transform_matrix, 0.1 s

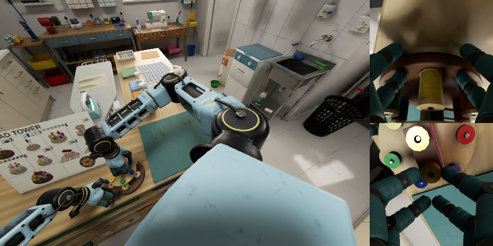R 422 -109 135, -1 0 -100, 58 -82 0, 20, tips 18 -18 130, 19 18 131, -19 8 128, -19 -8 128. L 457 6 26, -4 -35 -94, 99 -10 0, 60, tips 19 38 131, 19 -38 131, -19 -38 131, -19 38 131. Base. Head -60 50. Camera 90 -66 684, 32 -55 -77, -86 -51 0
right matrix: 0.818 0.576 -0.007 0.422 0.576 -0.818 -0.001 -0.109 -0.006 -0.003 -1.000 0.135; gripper: 0.020; thumb: 0.018 -0.018 0.130; index: 0.019 0.018 0.131; middle: -0.019 0.008 0.128; ring: -0.019 -0.008 0.128
left matrix: 0.097 0.995 -0.036 0.457 0.931 -0.104 -0.351 0.006 -0.352 0.001 -0.936 0.026; gripper: 0.060; thumb: 0.019 0.038 0.131; index: 0.019 -0.038 0.131; middle: -0.019 -0.038 0.131; ring: -0.019 0.038 0.131
base: 0.000 0.000 0.000
head: -1.041 0.881

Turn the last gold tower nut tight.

right matrix: 0.280 0.960 -0.006 0.433 0.960 -0.280 -0.005 -0.116 -0.006 -0.004 -1.000 0.134; gripper: 0.021; thumb: 0.018 -0.019 0.130; middle: -0.019 0.012 0.128; ring: -0.019 -0.011 0.128
left matrix: 0.097 0.995 -0.035 0.457 0.935 -0.104 -0.339 0.006 -0.341 0.000 -0.940 0.020; middle: -0.019 -0.028 0.131; ring: -0.019 0.028 0.131
head: -1.040 0.881
